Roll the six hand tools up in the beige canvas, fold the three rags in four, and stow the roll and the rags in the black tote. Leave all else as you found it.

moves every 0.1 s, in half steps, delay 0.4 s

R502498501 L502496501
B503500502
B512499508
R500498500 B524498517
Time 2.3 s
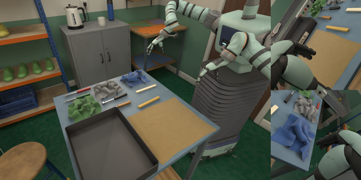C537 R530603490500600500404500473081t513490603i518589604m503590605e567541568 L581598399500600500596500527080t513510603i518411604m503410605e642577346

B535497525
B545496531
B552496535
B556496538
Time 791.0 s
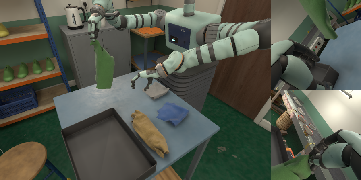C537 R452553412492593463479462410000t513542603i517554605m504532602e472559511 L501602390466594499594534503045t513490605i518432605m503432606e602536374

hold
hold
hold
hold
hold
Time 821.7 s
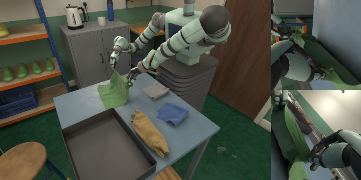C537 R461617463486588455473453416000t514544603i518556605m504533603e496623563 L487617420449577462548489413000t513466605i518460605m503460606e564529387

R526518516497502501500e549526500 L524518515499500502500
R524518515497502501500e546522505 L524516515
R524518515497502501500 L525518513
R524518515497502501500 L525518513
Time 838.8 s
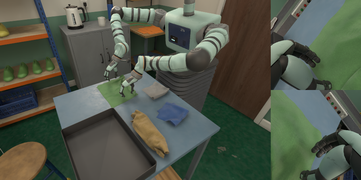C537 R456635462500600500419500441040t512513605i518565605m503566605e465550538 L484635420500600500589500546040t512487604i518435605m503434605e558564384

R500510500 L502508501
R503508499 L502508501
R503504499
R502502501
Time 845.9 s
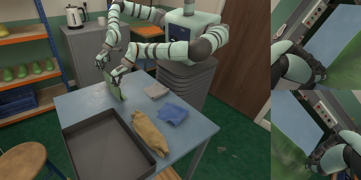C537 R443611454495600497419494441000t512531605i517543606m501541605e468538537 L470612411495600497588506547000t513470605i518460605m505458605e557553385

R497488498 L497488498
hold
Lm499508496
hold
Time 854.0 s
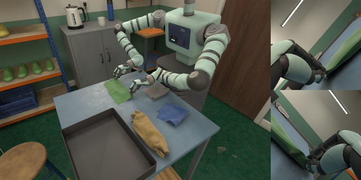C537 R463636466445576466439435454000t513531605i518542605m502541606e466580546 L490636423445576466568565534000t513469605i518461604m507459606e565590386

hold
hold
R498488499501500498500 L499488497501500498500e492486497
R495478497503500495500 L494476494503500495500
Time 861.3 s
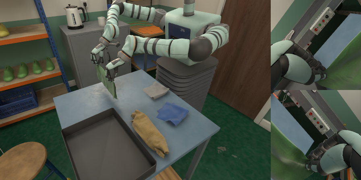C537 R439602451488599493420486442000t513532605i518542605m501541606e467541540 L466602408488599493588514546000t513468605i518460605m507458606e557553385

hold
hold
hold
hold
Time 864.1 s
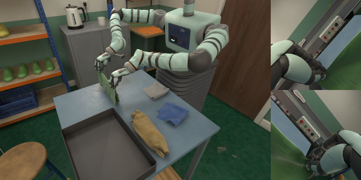C537 R441615452470593481425464445000t513531605i518542605m502541606e464553542 L468615409470594481583535543000t513469605i518461605m507458606e559565383

R516510508497500505500e499512497 L515512509496500507500
R515510509496500507500e500516500 L516510508497500505500
R515510509496500507500 L515510509497500505500
R515512509497500505500 L515512509496500507500
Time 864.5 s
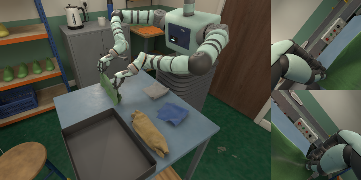C537 R444618454466591479426460446000t513531605i518542605m502541606e464557544 L470618411466592479581540542000t513469605i518461605m507458606e560568383

R515512509497500505500 L515510509496500507500
R515512509497500505500 L515510509497500505500
R515510509496500507500 L515510509497500505500
R515510509496500507500 L517510511497500505500
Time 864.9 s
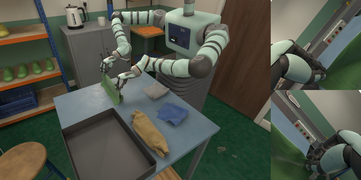C537 R447621456461589476428454447000t513531605i518542605m502541606e464560545 L474621413461589476579546541000t513469605i518461604m507458606e562573383

R515510509497500505500 L517510511497500505500
R515510509497500505500 L515510509496500507500
R515510509497500505500 L515512509496500507500e501514503
R515510509497500505500 L515510509497500505500
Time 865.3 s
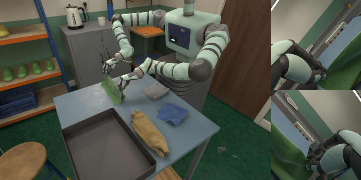C537 R449624458458587474430450448000t513532605i518542605m502541606e464564545 L476623414458587474577549540000t513469605i518461604m507458606e562576383

R516510508497500505500 L514510508497500505500
R516510508497500505500e502514497 L515510509497500505500
R515510509497500505500 L515510509497500505500
R515510509497500505500 L515510509497500505500
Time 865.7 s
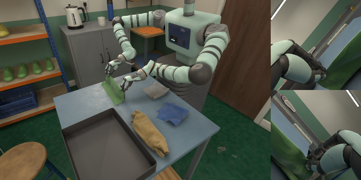C537 R452626459455584472432447450000t513532605i518542605m502541606e464568546 L479626416454584471575554538000t513469605i518461604m507458606e563580383

R515510509497500505500 L515508509497500505500
R515508509498500503500 L515508509498500503500
R514508508498500503500 L515508507498500503500
R514506508497500505500 L515508507497500505500
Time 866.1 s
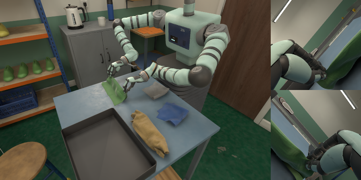C537 R455629461451582469434443451000t513532605i518542605m502541606e465572547 L482629418451582469573557537000t513469605i518461604m507458606e565584384

R515508509 L515508509
R516508508498500503500 L514508508498500503500
R515508507497500505500 L514508508497500505500e500512504
R514508508e502512497 L515508509e500512504
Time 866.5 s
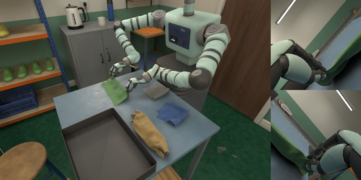C537 R458632463449580468436440452000t513532605i518542605m502541606e466576547 L485631420449580468571560536000t513469605i518461604m507458606e566588384

R515508509498500503500e502510497 L514508508498500503500e502512504
R515506509498500503500 L514506508497500505500e504514505
R514506508498500503500 L515506509e504514505
R515506507498500503500 L514508508498500503500e504514505
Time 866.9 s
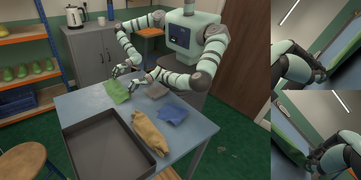C537 R461634464446577466438437453000t513532605i518542605m502541606e467581548 L488634421446577466569563534000t513469605i518461604m507458606e567591385

R513506506498500503500 L512506507498500503500e503512507
R509504505 L509502505
hold
L502498501
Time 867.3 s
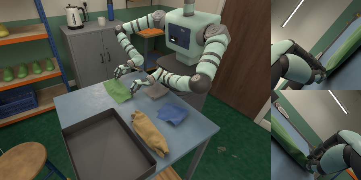C537 R464636466444575465440434454000t513532605i518542605m502541606e468584548 L491636423444575465568566533000t513469605i518461604m507458606e568595386

hold
Rt503528487i497482491 Lt503471486i498516491
R500494500t502519492i498490495m502496497 L502494501t502480491i499508496m497504496
R500492500t501501498i499507500m502510500 L502490501t500499498i500491501m497493499
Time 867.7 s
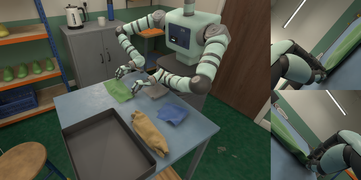C537 R465637467444575465440434455000t513532605i518542605m502541606e468585549 L492637424444575465567566533000t513469605i518461604m507458606e569596387

R502490501t500488500i500518501m501516500 L502490501t500512500i500481502m498485500
R502490501t500484500i500520500m501514499 L502490501t500514500i499480501m498485500
R502490501i500514499m501513499 L500490500t500513500i499484499m499487500
R503490499t500494500i500505499m501507500 L501490498t500506500i499493499m499494500
R503492499 Li500498500
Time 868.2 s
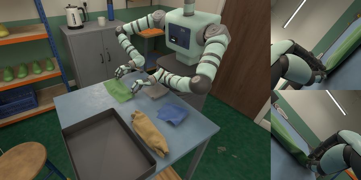C537 R465637467444575465440434455002t513532604i518545605m503547606e468585549 L492637424443575465567566533001t513469604i519456605m505454605e569596387

R502496501
R499496509 L509498496
R498496518 L515498491
R496496521 L516496489
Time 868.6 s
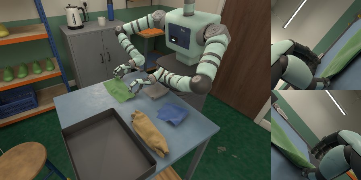C537 R465635467444575465440434455032t513517604i518562605m504561605e468584549 L492635424443574465567567533031t513483605i518438605m503439605e569595386

R496498521 L516496489
R497498520 L516498486e509488489
R496498518 L516498486e509488489
R496498518 L517496487e511492490
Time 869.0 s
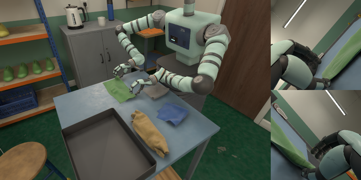C537 R465635470444575465440434455032t513517604i518562605m504561605e468584551 L494635423443575465567566533031t513483605i518439606m503439605e571595385

R497498520 L516498489e512492491
R499496513 L509498494
L504496498
R502498501
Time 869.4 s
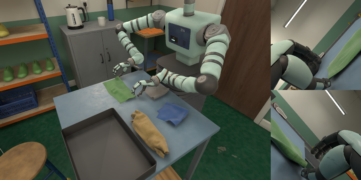C537 R463635474444575464440434455032t513517604i518562605m504561605e467582555 L497635420443574465567567533031t513483605i518439606m503439605e573593383

hold
Rt500497500i500503500m500503500 Lt500502500i500498500m500498500
R502494501501496498500t500493500i500507500m500507500 L501494498501502498500t500507500i500493500m500492500
R499490502502492497500t500493500 L500490496504506498500
R498486503503488495500e492460502 L499486494505510496500
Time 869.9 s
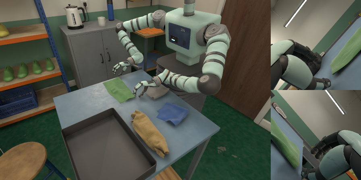C537 R463635476444575465440434455032t513517604i518562605m504561605e468581557 L498635418443575465567566533031t513483605i518439606m503439605e575592382

R496482502504484493500 L496482491504514493500
R494476501506480490500 L495478485505520491500
R493472503507476488500 L494474482507524488500
R493474503507472488500 L493474484508526486500e512416481
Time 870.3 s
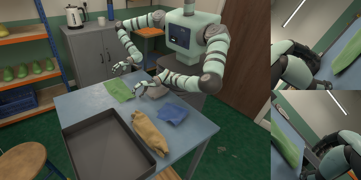C537 R463634476447576463441435452044t513511604i518568605m504568605e467579558 L498634418443576468569565532044t513489605i518433606m503432605e576590380

R496476500507472488500 L491474488508526486500e511420486
R499478494511472490500 L485478493506526487500e504434493
R504484490512472491500 L479482499501528487500
R506488487513472494500 L474486505500530486500
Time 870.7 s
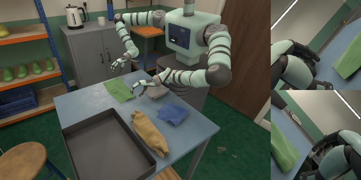C537 R461629476461582458447443437046t513510604i518568605m504568605e466562563 L496629414446582482579557522045t513490605i518432606m503431605e578572374

R508490484512470496500e501462487 L471488508500530486500
R510490480512470496500e500464481 L471488508498530487500
R510490480514472497500 L471490508498530487500
R509490482514472497500 L472490511498530485500
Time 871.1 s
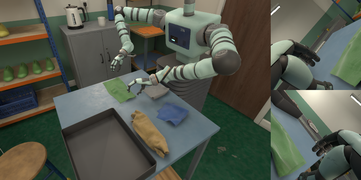C537 R462627475474587459457451424046t513510604i518568605m504568605e467553565 L493626414451587493587549507045t513490605i518432606m503431605e579562373

R512490481514472497500 L472488511497530486500
R512492481514472497500 L470488510498528487500
R510492480514472497500 L470490510498528487500
R510490480513472494500 L470490510497530486500
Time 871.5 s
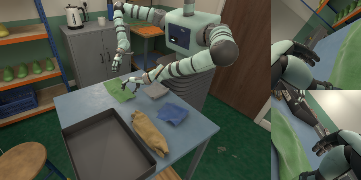C537 R464625470486592464476461411046t513510604i518568605m504568605e467544561 L485625416462592503591538483045t513490605i518432606m503431605e573551376

R510490480512472496500 L472490511497530486500
R511494479513472498500 L472492515497530486500
R515498476514472500500 L471498520497530486500
R520506472514472500500 L473506525494528487500
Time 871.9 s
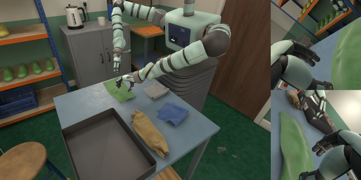C537 R466624466495595471493470405046t513510604i518568605m504568605e467541557 L479623418471595508589530465045t513490605i518432606m503431605e567546380

R523510467513470501500 L474512531492528490500
R527514465512470503500 L472518537492530490500
R528518463513472506500 L473520540490528489500
R527518465513474506500 L476520539489528491500
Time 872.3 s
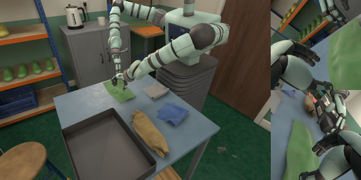C537 R469625461502598482517482403046t513510604i518568605m504568605e467541548 L472624422485598510580518442045t513490605i518432606m503431605e554542389

R524514468511474505500 L477518537490526494500
R522512471510478504500e504522455 L480516532493522493500
R519510477508482503500 L486512527494518494500
R514506485505486503500 L490506520495512497500
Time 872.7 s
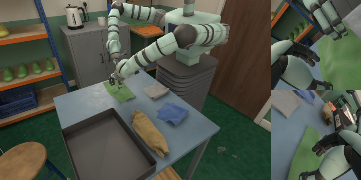C537 R474629454502600491536491407046t513510604i518568605m504568605e467542538 L466628429494600506567509427045t513490605i518432606m503431605e545545397

R511502490503492502500 L494504513497508498500
R508500495502496501500
R503498499
hold
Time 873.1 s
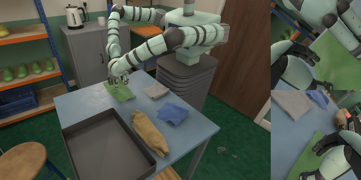C537 R478632448500600499551499414046t513510604i518568605m504568605e468546526 L462632436500600501554501416045t513490605i518432606m503431605e535552409

hold
R502504501 L502504501
R502510501 L503510499
R502514501 L503514499
R504516500 L503516502
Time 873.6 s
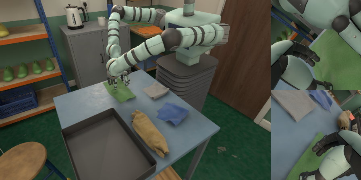C537 R478632447500600500553500415046t513510604i518568605m504568605e468546525 L461632436500600500553500415045t513490605i518432606m503431605e535552410

R504518500 L503516502
R502516501 L504516500
R502514501 L503514499
R502510501 L502510501
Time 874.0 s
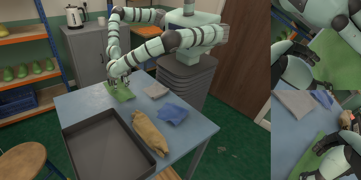C537 R478635447500600500553500415046t513510604i518568605m504568605e468548524 L461635436500600500553500415045t513490605i518432606m503431605e534555411

R502504501 L503504502
hold
Rm499501500 L503504499
hold
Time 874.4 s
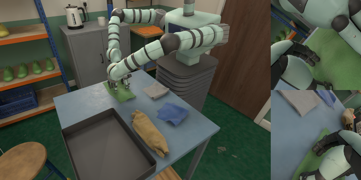C537 R478639447500600500553500415046t513510604i518568605m504568605e468551524 L461639436500600500553500415045t513490605i518432606m503431605e534558411

Rt500504500i500497500m500498500 Lt500496500i500503500m501502501
Rt500506500i500495500m500496500 Lt500494500i500505500m500505500
Ri500495500
Ri500495500m500496500 Lt500495500i500505500m500505500
Rt500505500i500496500m500496500 Lt500495500i500506500m500505500
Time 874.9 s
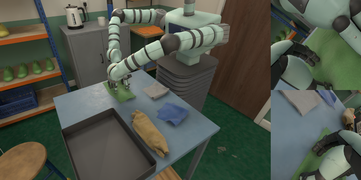C537 R478639447500600500553500415046t512510604i518568605m503568605e468551523 L461639436500600500553500415045t512490605i518432606m503432605e534559411

Ri500496500m500496500 Li500506500m500505500
Rt500505500i500496500m500496501 Lt500495500i500506500m500505500
Ri500496500m500496501 Lt501495500i500507500m500505500
Rt500505500i500496500m500496500 Lt501494499i500507499m500505500
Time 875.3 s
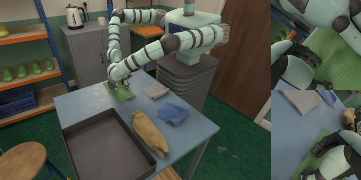C537 R478639447500600500553500415039t512512604i518563605m503564605e468551523 L461639437500600500553500415038t512487605i518437606m503437605e534559411

Rt501505500i500496500m500495500 Lt500494499i500507499m500505500
Rt501505500i500496500m500495500 Lt500494500i500506500m500505500
Rt500506500i500496500m500496500 Li500505500m500504500
Rt500506500i500496500m500495500 Lt500495500i500505500m500504500
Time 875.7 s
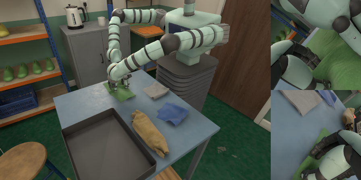C537 R478639447500600500553500415032t512515605i518558605m503559605e468551523 L461639437500600500553500415029t512484605i518443606m503443605e534559411

Rt500507500i500496500m500495500 Lt500494500i500506500m500505500
Rt501507499i500495500m500495500 Lt500494500i500506500
Rt501507499i500495500m500495500 Lt500494500i500507500m500505501
Rt501507500i500495500m500495500 Lt500493500i500507499m500505500
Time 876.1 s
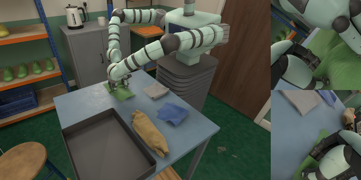C537 R478639447500600500553500415023t512518605i518553605m503553605e468551523 L461639437500600500553500415017t512479605i518450606m503449605e534559411

Ri500495500m500495500 Lt500497500i499505499m500506500
Rt500501500i500494500m500495500 Lt500497499i499502499m500506500
Ri500493499m500494500 Lm500506500
Ri500492498m500494499 Lt501488497i499507497m501502498
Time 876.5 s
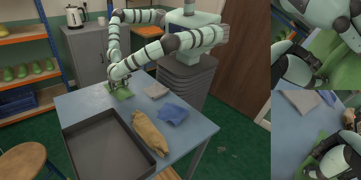C537 R478639447500600500553500415014t512522605i518548605m503548605e468551523 L461639437500600500553500415010t512476605i518454606m503454606e534559411

Rt501511498m500498499 Lt502477493i499512495m501504496
Rt502522494i498489495m501495497 Lt503469488i498517492m501507495
Rt504532489i497483492m501492495 Lt503469487i498516492
Rt504532487i498483491m501491495 Li497516491m500508496
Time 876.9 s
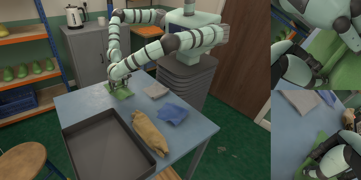C537 R478639447500600500553500415011t512521605i518544606m503544606e468551523 L461639437500600500553500415005t512477605i517458605m503459606e534558412

Li497517491
Rm500491496
Ri498484492 Lt503470486
hold
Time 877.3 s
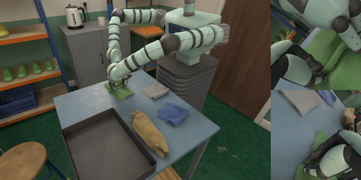C537 R478639447500600500553500415002t513527605i517539604m504543605e468551523 L461639436500600500553500415000t513472605i518461605m504459605e534558411

Rt502528488i498483491m500490495
Rt503529487
Ri498483491 Lm502509496
hold
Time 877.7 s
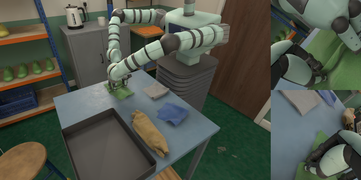C537 R478639447500600500553500415001t514527604i518539605m504542605e468551523 L461639436500600500553500415000t513471605i518460605m502459605e534558411

Lm501509495
hold
hold
Li497519490
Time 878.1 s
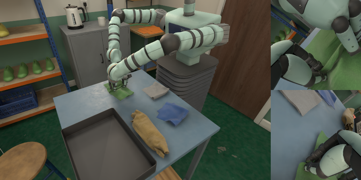C537 R478639447500600500553500415001t513527604i517540605m501542605e468551523 L461639436500600500553500415000t514471605i518460605m505459605e534558411

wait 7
L503502499
R503502502
R503500502
hold
hold
hold
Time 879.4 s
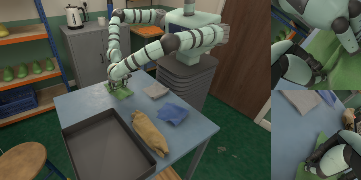C537 R478639447500600500553500415001t513527604i517540605m501542605e468551523 L461639437500600500553500415000t513471605i518460605m502460605e534558411

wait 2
R503492502 L503494499
R503484502 L503486499
R503478502 L503478499
R505474503 L503472499
R506472501 L504470500
R506474501 L504472500
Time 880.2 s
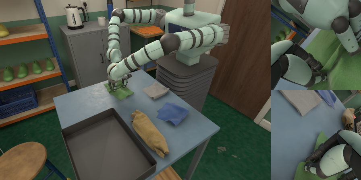C537 R478639447500600500553500415000t513527605i517540605m501541605e468551524 L461639437500600500553500415000t513471605i518460605m502460605e534558411

R503478502 L503474499
R503482502 L503478499
R503488502
hold
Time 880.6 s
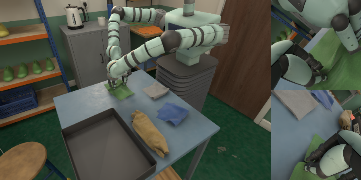C537 R479634447500600500553500415000t513527605i517540605m502541605e468547525 L462634437500600500553500415000t513471605i518460605m502460605e535554410

L500494500
hold
hold
L503496499
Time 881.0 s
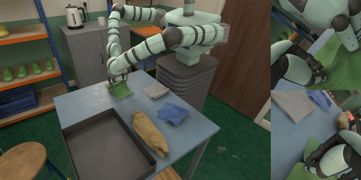C537 R479630447500600500553500415000t513527605i517540605m502541605e468544525 L462631437500600500553500415000t513471605i518460605m502460605e535551410

R504494500 L502492501
R503488502 L501486503
R503478502 L500478504
R503470502 L500468507
R504466505 L500464507
